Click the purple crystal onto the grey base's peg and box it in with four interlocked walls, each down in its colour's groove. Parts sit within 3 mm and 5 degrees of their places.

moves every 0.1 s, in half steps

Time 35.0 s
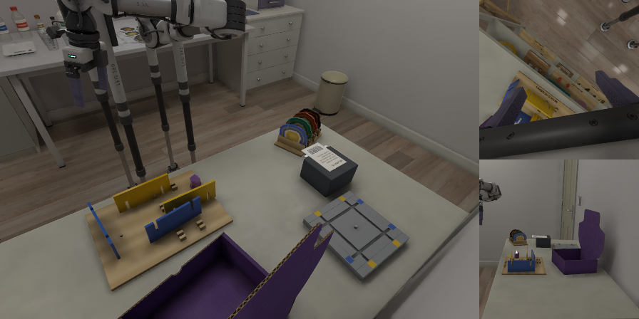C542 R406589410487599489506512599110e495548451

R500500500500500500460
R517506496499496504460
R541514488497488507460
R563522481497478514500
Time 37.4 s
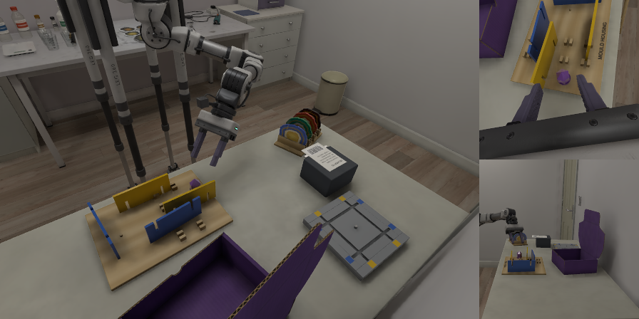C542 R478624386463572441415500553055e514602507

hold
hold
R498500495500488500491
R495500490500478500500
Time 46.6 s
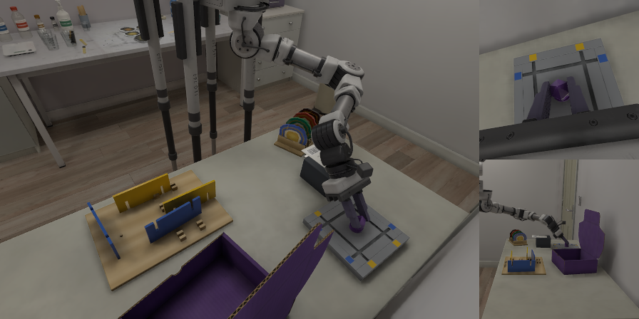C542 R579637346538572442417500444026e594594462

R500520500
R500526500
R500532500
hold
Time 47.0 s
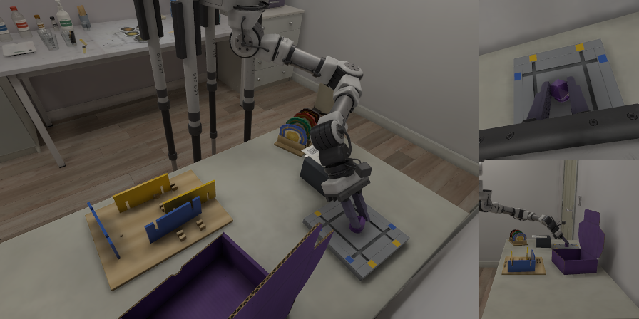C542 R579637346539571441417500444026e594595462

hold
R499524502
R499514502
R499506502
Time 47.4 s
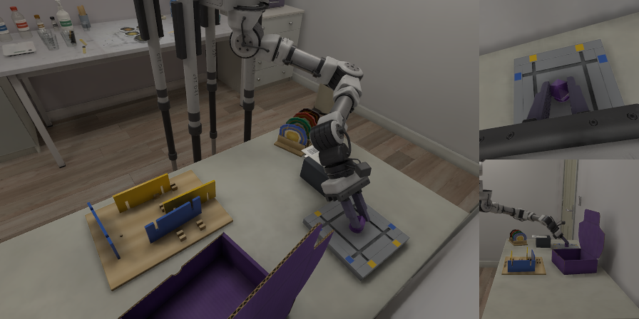C542 R579637346539571441417500445026e594595463

R499500502
R500498500
hold
hold
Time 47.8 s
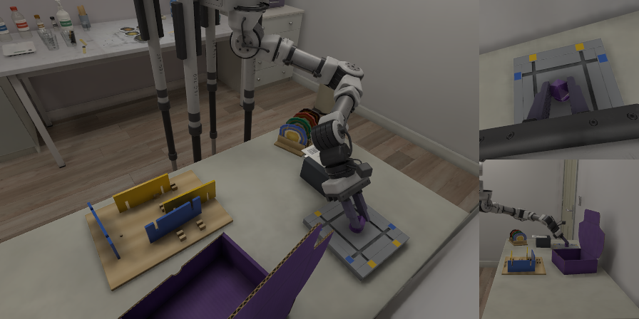C542 R579637346538572442417500444026e594594462

R499498502502500501512
hold
hold
hold
R500498500
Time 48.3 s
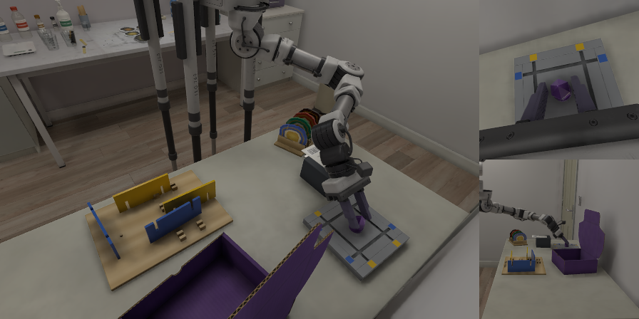C542 R579636346538572442417500444038e594594462

hold
R498484499500500500517
R493456502
R476430502e505458487
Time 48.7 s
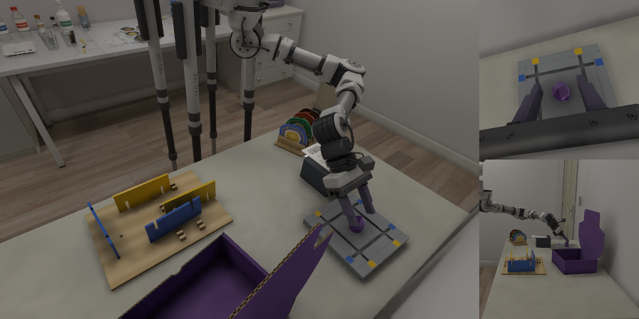C542 R579632346538572443417500444055e594592462

R452418501
R429424501
R410440500500498500500
R399456502500496500477
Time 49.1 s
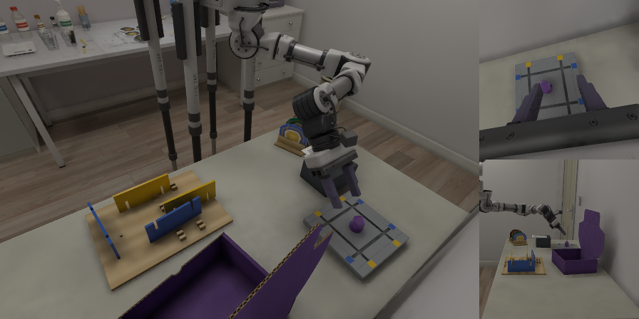C542 R562615346539572443417500444055e593583454

R392468502
R390480503498498499500
R388488502498498499500
R388492502e451482426
